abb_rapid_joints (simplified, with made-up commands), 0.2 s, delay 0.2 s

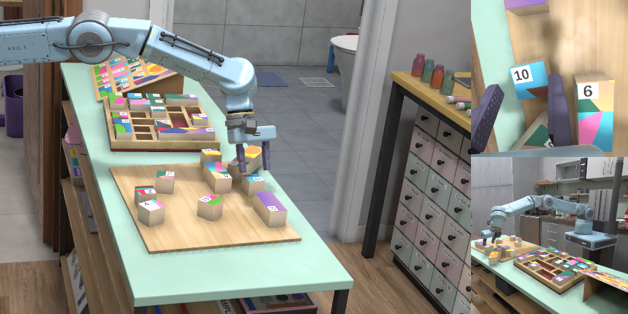R joints 0 72 4 37 -51 75 -121, 809 -63 73, 17 -39 -91, -92 -39 0, 48. Torso joints 484. Base. Camera 678 -1659 763, 6 92 -39, 99 -3 10
MoveAbsJ [0.2,72.4,3.8,37.1,-50.8,74.7,-121.4], v10, fine, tool0;
g_MoveTo 48.4;
Set_torso [484.5];
Set_base [0.0,0.0,0.0];

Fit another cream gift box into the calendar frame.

MoveAbsJ [0.2,73.2,3.8,36.8,-50.7,74.2,-121.0], v20, fine, tool0;
Set_base [0.0,0.1,0.0];
